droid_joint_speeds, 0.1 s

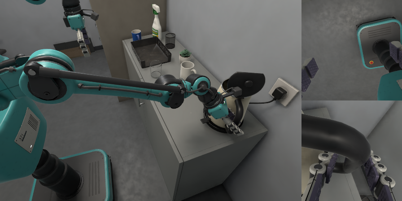R joints -2 82 116 -28 53 37, 934 -236 120, 61 -35 -71, -45 -89 5, 42. L joints 10 4 128 0 90 -10, 409 248 294, 0 0 -100, 0 -100 0, 116. Torso joints 252. Camera 546 -504 657, 13 68 -72, 97 -25 -6

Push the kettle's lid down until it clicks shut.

[-0.03, -0.33, 0.26, -0.02, 0.02, 0.04, 0.63, 0.00, 0.00, 0.00, 0.00, 0.00, 0.00, 0.00, 0.000]
